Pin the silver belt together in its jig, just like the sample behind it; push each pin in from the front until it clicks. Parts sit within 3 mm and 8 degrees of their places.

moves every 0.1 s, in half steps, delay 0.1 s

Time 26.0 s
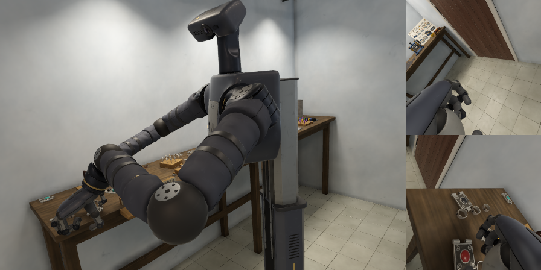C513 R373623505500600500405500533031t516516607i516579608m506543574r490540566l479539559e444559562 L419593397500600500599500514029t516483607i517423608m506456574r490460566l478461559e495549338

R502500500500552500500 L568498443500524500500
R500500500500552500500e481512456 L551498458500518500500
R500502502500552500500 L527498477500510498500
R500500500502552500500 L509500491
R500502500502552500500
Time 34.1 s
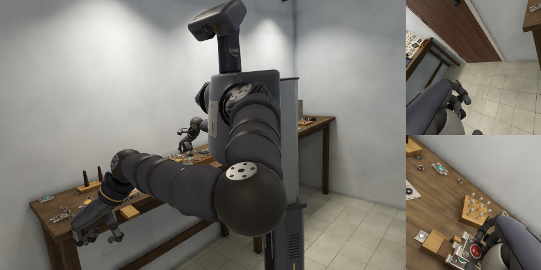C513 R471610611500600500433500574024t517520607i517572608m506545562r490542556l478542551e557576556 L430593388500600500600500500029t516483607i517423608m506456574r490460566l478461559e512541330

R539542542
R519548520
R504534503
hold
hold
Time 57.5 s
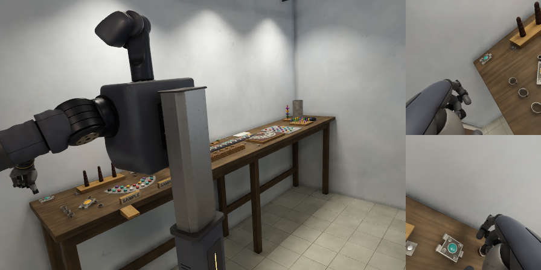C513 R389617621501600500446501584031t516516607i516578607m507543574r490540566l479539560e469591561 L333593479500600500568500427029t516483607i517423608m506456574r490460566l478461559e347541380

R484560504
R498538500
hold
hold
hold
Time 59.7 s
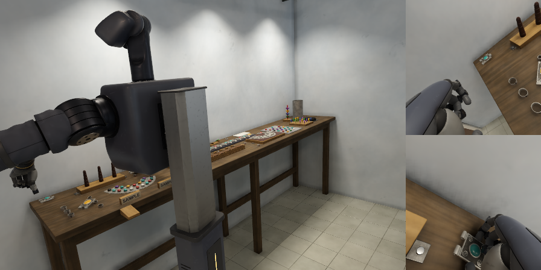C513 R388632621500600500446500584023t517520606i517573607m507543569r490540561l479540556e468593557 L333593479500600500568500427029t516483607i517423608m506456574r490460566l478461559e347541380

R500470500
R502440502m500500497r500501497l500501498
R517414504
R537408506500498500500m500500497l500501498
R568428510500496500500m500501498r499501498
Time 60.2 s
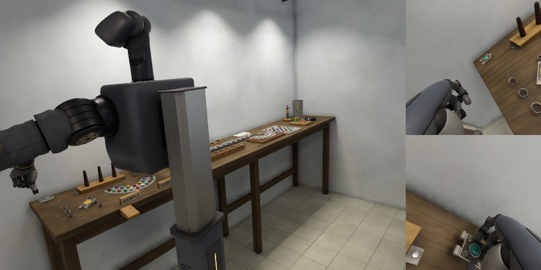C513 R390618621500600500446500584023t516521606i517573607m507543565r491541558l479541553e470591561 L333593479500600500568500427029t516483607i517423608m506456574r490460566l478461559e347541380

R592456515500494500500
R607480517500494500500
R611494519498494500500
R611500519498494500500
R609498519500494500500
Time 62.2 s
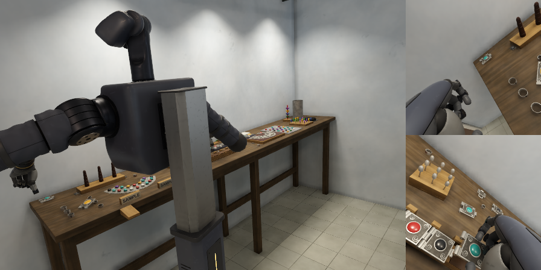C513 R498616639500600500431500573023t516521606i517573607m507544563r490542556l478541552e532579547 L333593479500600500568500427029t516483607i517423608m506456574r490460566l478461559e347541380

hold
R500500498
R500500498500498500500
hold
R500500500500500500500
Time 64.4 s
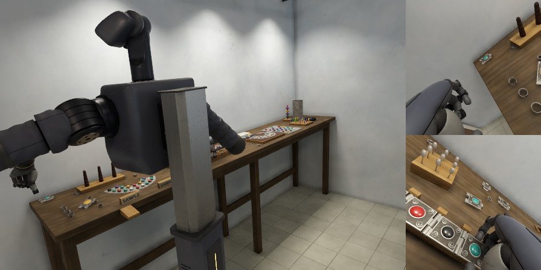C513 R499624638497600499431499573026t516519606i516575608m507544563r490542556l478541552e530581546 L333593479500600500568500427029t516483607i517423608m506456574r490460566l478461559e347541380

Rt500498500
R500484500t500498501i499503500m500499503r500499502l500499502
R498456498m500500506r500499504
R485436490500494500500i500501500m500499507l500499505
R460432473500486500500m500500506r500499506l500499503
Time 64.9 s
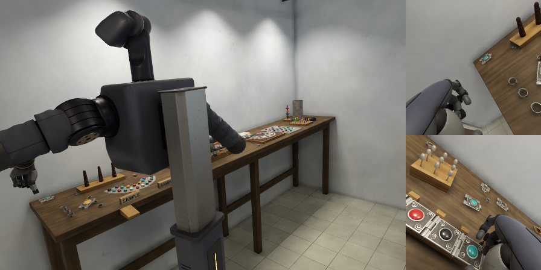C513 R498618638497600499431499572030t515516607i516578608m507544568r490541559l478540554e532579546 L333593479500600500568500427029t516483607i517423608m506456574r490460566l478461559e347541380

R438448455500478500500m500500504
R421476445500470500500m500500503r500500504l501500502
R412496440500468500500r500500502
R410500438500468500500r500500502
R412500438498468502500l500500502
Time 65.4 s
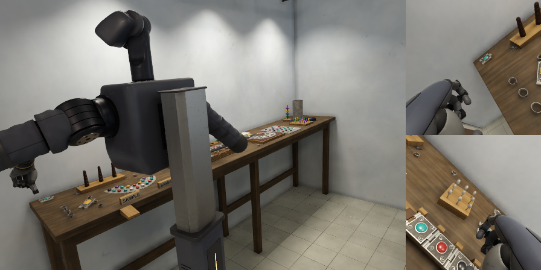C513 R477610623498600499414499551030t515516607i516578608m507543574r490540565l479539558e532580545 L333593479500600500568500427029t516483607i517423608m506456574r490460566l478461559e347541380

R412500438498466502500
R410500438500466500500
R410500438500468500500
R410500438500468502500
R412498438500468502500
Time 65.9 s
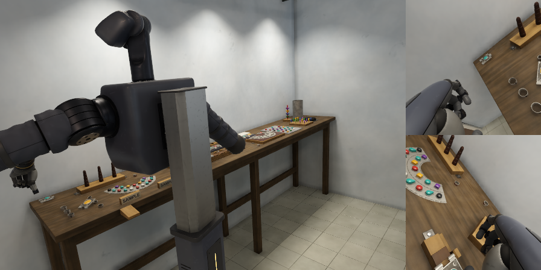C513 R455610608499600498403499526030t515516607i516578608m507543574r490540566l478539559e529581548 L333593479500600500568500427029t516483607i517423608m506456574r490460566l478461559e347541380

R412498438500466502500
R412500438500466502500e461508531
R412500438500466500500e456512534
R414500436500464500500e450510536
R413500434500462502500e444510535
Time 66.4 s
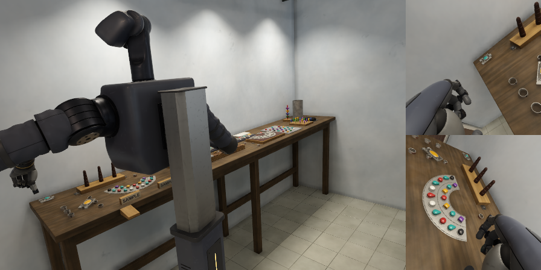C513 R431610591499600499400499494030t515516607i516578608m507543574r490540566l478539559e518583557 L333593479500600500568500427029t516483607i517423608m506456574r490460566l478461559e347542380

R413498434500462502500e435510532
R415500434500460500500e425514529
R415500434500460500500
R415500432498458502500
R417498429498458502500
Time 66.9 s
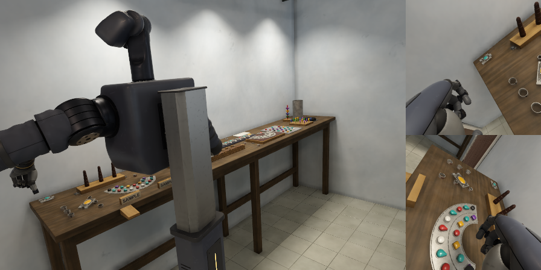C513 R408610573500600499409500458030t515516607i516578608m507543574r490540566l478539559e497586565 L333593479500600500568500427029t516483607i517423608m506456574r490460566l478461559e347541380

R419500429500456500500
R419500429500454500500
R419498427500454502500e392506493
R419498427500454502500
R420500425500452502500
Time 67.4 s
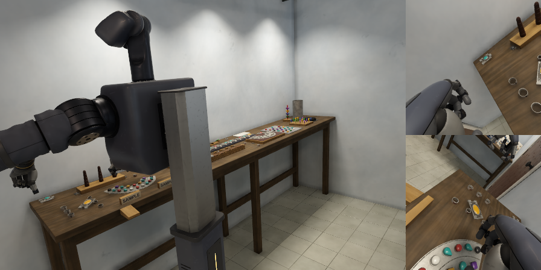C513 R386610553500600499435499424030t515516607i516578608m507543574r490540566l478539559e469588565 L333593479500600500568500427029t516483607i517423608m506456574r490460566l478461559e347542380

R422500425500450502500
R422500425500450500500
R422500425500450500500
R429514428500452502500e400456476
R438538437500458502500e417452484
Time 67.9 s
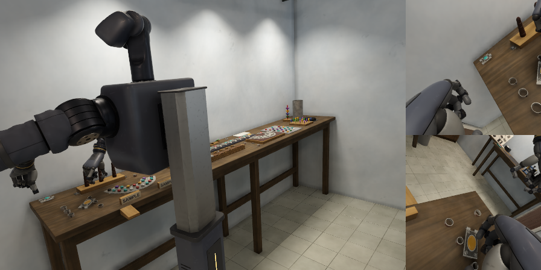C513 R365610533500600500477500403030t515516607i516578608m507543574r490540566l478539559e440580559 L333593479500600500568500427029t516483607i517423608m506456574r490460566l478461559e347541380

R457554459500470500500e443468481
R479560480500486500500e473494479
R495548495500496502500
hold
R500504500
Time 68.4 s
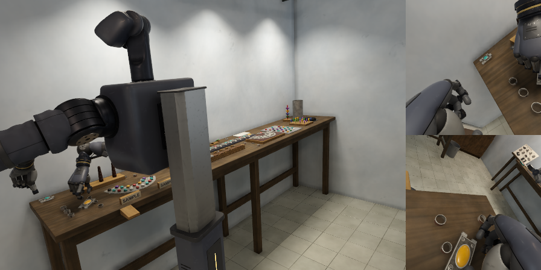C513 R357623525500600500495500400030t515516607i516578608m507543574r490540566l478539559e432576555 L333593479500600500568500427029t516483607i517423608m506456574r490460566l478461559e347541380

R500500500
hold
R500504500
R502514500
R502522500
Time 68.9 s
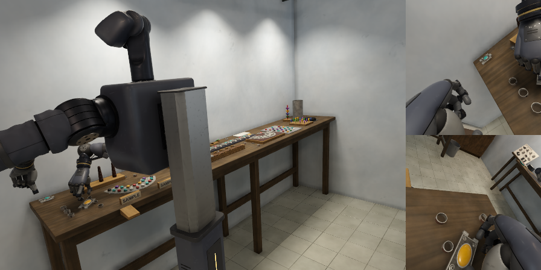C513 R357625525500600500495500400030t515516607i516578608m507543574r490540566l478539559e432577554 L333593479500600500568500427029t516483607i517423608m506456574r490460566l478461559e347541380

R500520500
R500516500
R502512498
R502508498
R500508500
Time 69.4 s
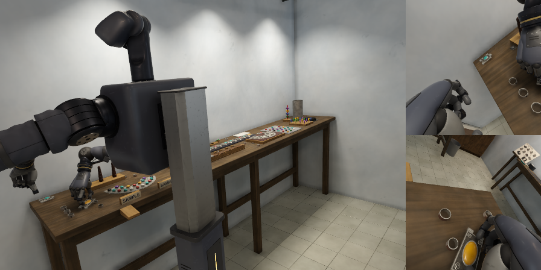C513 R357629525500600500495500400030t515516607i516578608m507543574r490540566l478539559e432578553 L333593479500600500568500427029t516483607i517423608m506456574r490460566l478461559e347541380

R500506496
R500502486
R499500476
R499500474t501499500
R498500480
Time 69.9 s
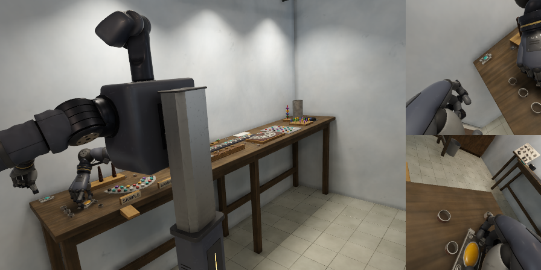C513 R357629521500600500495500400031t516516607i516578608m507543574r490540566l478539559e432579551 L333593479500600500568500427029t516483607i517423608m506456574r490460566l478461559e347541380

R499500492
hold
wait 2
Rt500501499
hold
hold
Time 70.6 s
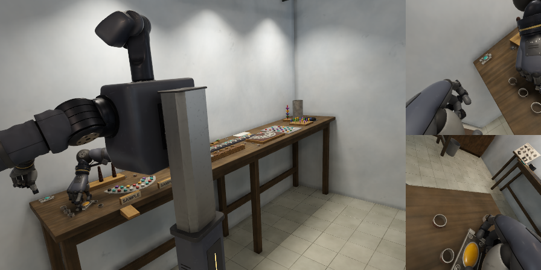C513 R357629520500600500495500400031t516516607i516578608m507543574r490540566l478539559e432579551 L333593479500600500568500427029t516483607i517423608m506456574r490460566l478461559e347541380

R502500502
Rt500499500
R500496500
R500488500
R500484500
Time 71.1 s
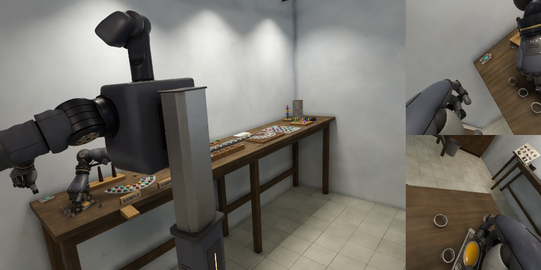C513 R357628520500600500495500400031t516516607i516578608m507543574r490540566l478539559e432579551 L333593479500600500568500427029t516483607i517423608m506456574r490460566l478461559e347541380

hold
hold
hold
Re499492508
Re497482523
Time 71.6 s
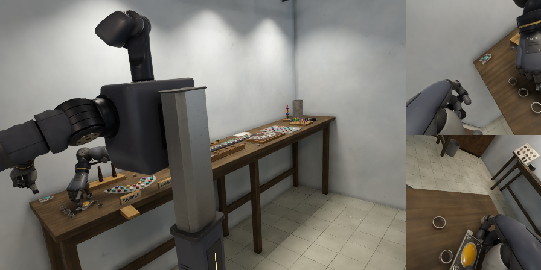C513 R357627520500600500495500400031t516516607i516578608m507543574r490540566l478539559e432578552 L333593479500600500568500427029t516483607i517423608m506456574r490460566l478461559e347541380

Re496474531
Re496470531
Re494468531
Re493466527
hold
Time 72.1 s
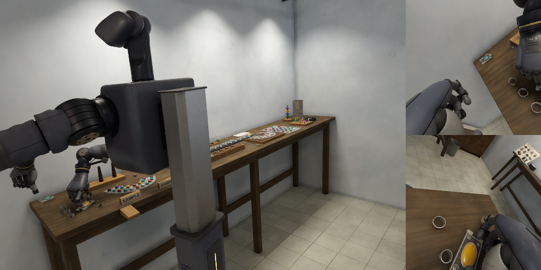C513 R357627520500600500495500400031t516516607i516578608m507543574r490540566l478539559e430570560 L333593479500600500568500427029t516483607i517423608m506456574r490460566l478461559e347541380

Re497488508
hold
hold
hold
R500498500500502500500
R500486500500510500500
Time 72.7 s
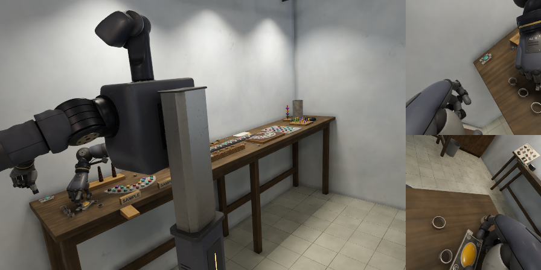C513 R357627520500600500494500400031t516516607i516578608m507543574r490540566l478539559e430568561 L333593479500600500568500427029t516483607i517423608m506456574r490460566l478461559e347541380

R500476500500520500500
R500480502500532500500
R502492502500542500500
R502498502500548500500
R500500500500550500500
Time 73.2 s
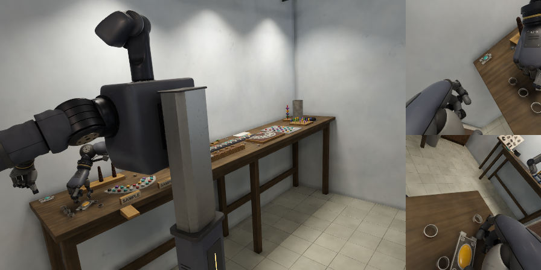C513 R357624520500600500464500407031t516516607i516578608m507543574r490540566l478539559e437570567 L333593479500600500568500427029t516483607i517423608m506456574r490460566l478461559e347541380

R500500500500552500500
R500500500500554500500
R500500500500554502500
R502500502500552500500
R502500500498552500500
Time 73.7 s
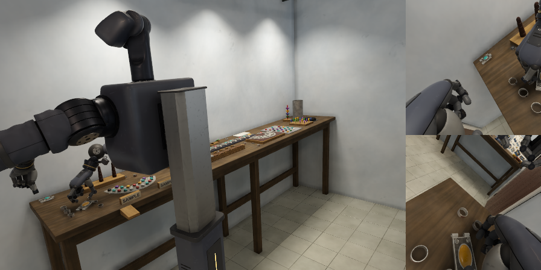C513 R357624520500600500427500431031t516516607i516578608m507543574r490540566l478539559e446574570 L333593479500600500568500427029t516483607i517423608m506456574r490460566l478461559e347541380

R500500500500554500500
R500500500500554500500
R500500500500552500500
R500500500500552500500
R500498500500550500500e503524475
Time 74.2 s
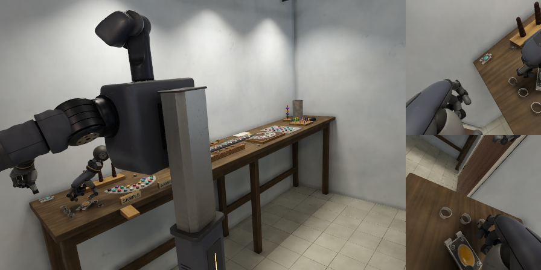C513 R357624521500600500404500474031t516516607i516578608m507543574r490540566l478539559e450581565 L333593479500600500568500427029t516483607i517423608m506456574r490460566l478461559e347541380

R500500502502544500500
R500500502502538500500
R500500500500522500500
hold
hold
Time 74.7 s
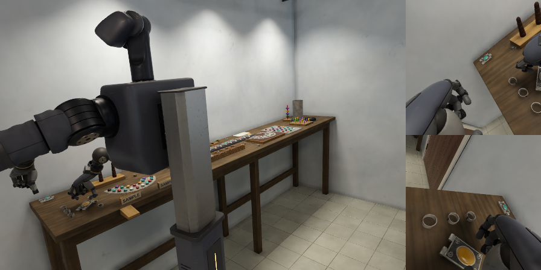C513 R357623521500600500400500505031t516516607i516578608m507543574r490540566l478539559e450585561 L333593479500600500568500427029t516483607i517423608m506456574r490460566l478461559e347541380

R500500500500500500500
R500500500
R500504500
R502518502502502500500
R502532502502504500500
R502534500
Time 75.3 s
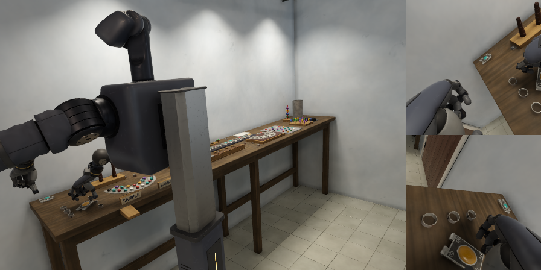C513 R357627521500600501400500507031t516516607i516578608m507543574r490540566l478539559e451586560 L333593479500600500568500427029t516483607i517423608m506456574r490460566l478461559e347541380

R500528500
R500520500
R500514500t500503499i500496500
Rt500505499i500495500
R502504498t500505500i500495500
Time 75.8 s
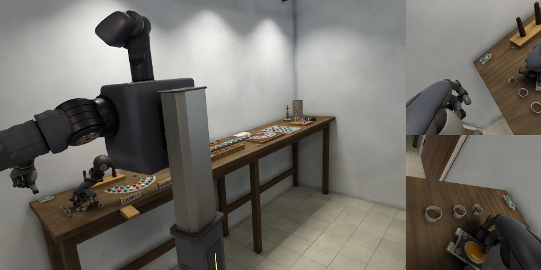C513 R357632521500600501400500507026t516519606i516575607m507543574r490540566l478539559e452587558 L333593479500600500568500427029t516483607i517423608m506456574r490460566l478461559e347541380

Rt501504500i501495500
R502502498t500499500i500499500
Rt500501499i500498499m500500499r500500499l501500499
Rt500504499i501495499m500500497r500500497l501500497
Rt500506499
Rm500500497r500500497l500500497
Rt501506499i501494499m500500497r500500497
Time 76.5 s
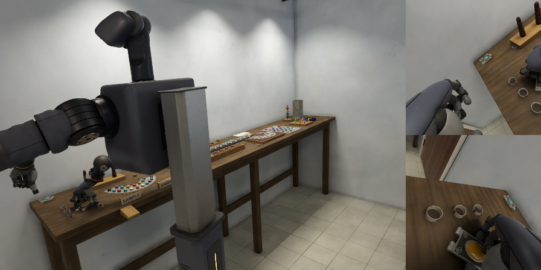C513 R357632521500600501400500507023t516520606i517573607m507543571r490540563l479539557e452587558 L333593479500600500568500427029t516483607i517423608m506456574r490460566l478461559e347541380

Rm500500497r500500497l501501498
R500498500t501506499i501493499m500500497r500500497l501501498 L498500504t499504503i498496504
R500478500m500500497r500501497l500501498 L487506526t499508511i498488516
R500456500 L474510551t501511516i499492515
R498434502m500500497r500501498l500500498 L462514573500498500500t500507511
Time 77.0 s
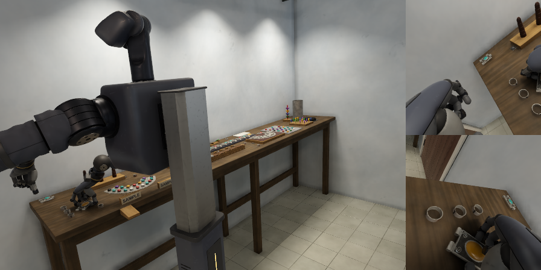C513 R357629520500600501400500507023t517520607i517573608m507543566r490540559l479541553e451586559 L331594483500600500568500427040t515489615i514413620m506456574r490460566l478461559e345544385

R498424502e480476519 L456518586i501499502
R500420500e476472519 L455518592500498500500t499500501
R500422500m500501499r500501499l500501499 L453518594500496502500t499501501i500498500
R500434500 L453518594
R500450500 L453518594
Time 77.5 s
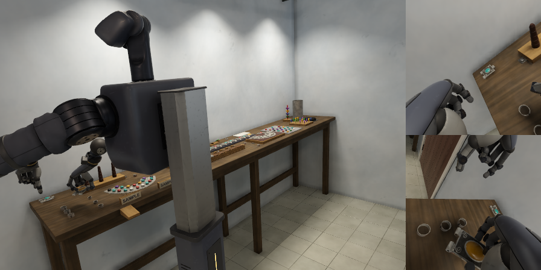C513 R357608521500600501400500507023t517520607i517573608m507544563r490542557l478541551e446580563 L318599509500600500570499429047t515495624i515411624m506456574r490460566l478461559e339552410

R500472500m500501499r499501499 L453518594500498500500t500501500e496508599
L453518594e500502601
L453520594502496502500e506500602
L455526592
L461542579
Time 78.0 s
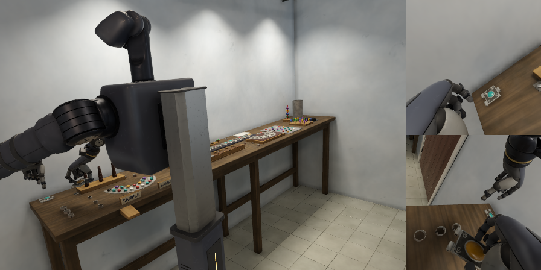C513 R357604521500600501400500507024t517520607i517573608m507545562r490542556l478542551e445579563 L305605534501600500572499430048t515496624i515411624m506456574r490460566l478461559e340553438

L469560560
L480568535500498502500
L492560513
L496536502
hold
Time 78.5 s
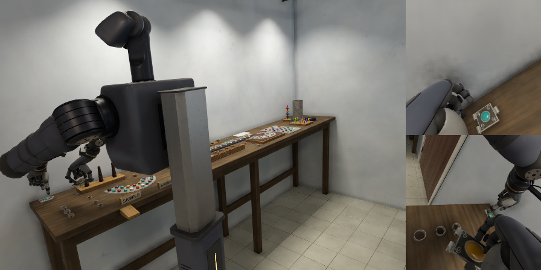C513 R357604521500600501400500507024t517520607i517573608m507545562r490542556l478542551e445579563 L301619543501600499572499431048t515496624i515411624m506456574r490460566l478461559e346557452

L500500500
hold
L500502498
L500514500
L500528502
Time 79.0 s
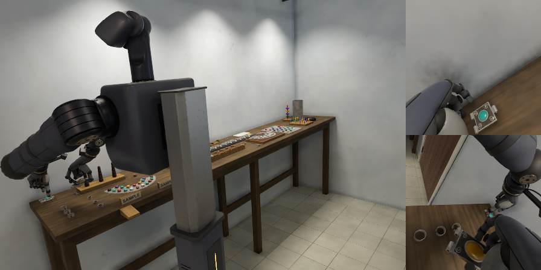C513 R357604521500600501400500507024t517520607i517573608m507545562r490542556l478542551e445579563 L301621543500600500572500431048t515496624i515411624m506456574r490460566l478461559e347558452

L500530502
L500526500
L500518500
L502510500
L505504495
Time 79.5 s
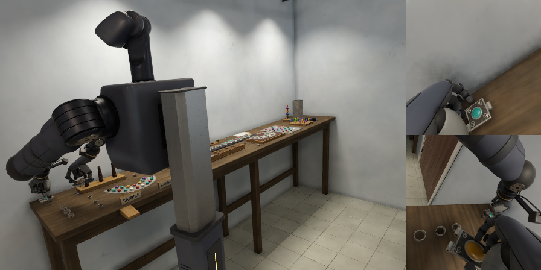C513 R357604521500600501400500507024t517520607i517573608m507545562r490542556l478542551e445579563 L301626544500600500572500431048t515496624i515411624m506456574r490460566l478461559e349560454

L511502489
L512500486
L511500489t500499498i500503495
L503500496t501493492i501511484
L498498502t501489484
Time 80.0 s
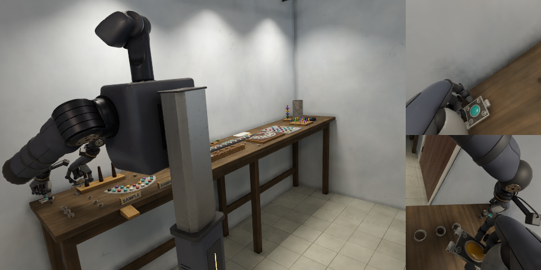C513 R357604521500600501400500507024t517520607i517573608m507545562r490542556l478542551e445579563 L303627541500600500572500431045t515495622i515414621m506456574r490460566l478461559e348561450

L493496507t501492495i500501501
L493498509t499501498i500500498
L493498509t499501498i499500498
L493498507t499498498i500504496m500500499r500500499
Lt500500497i500500497m500500501r500499500
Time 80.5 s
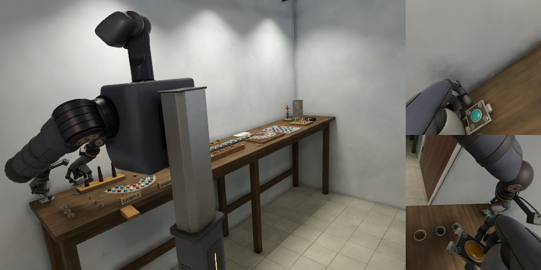C513 R357604521500600501400500507024t517520607i517573608m507545562r490542556l478542551e445579563 L301626543500600500572500431032t515486611i515421610m506456574r490460566l478461559e348560453

Lt500501500i500500499m500500501r500499500
L500508500t500498499i500502499m500500499r500500499l500500499
L500518500t500501500i500501500m500500499r500501500l501500500
L500522500t500497500i500503499m500500499r500500499
L500520498t501499496i500498499m500500501r500500501l500500501
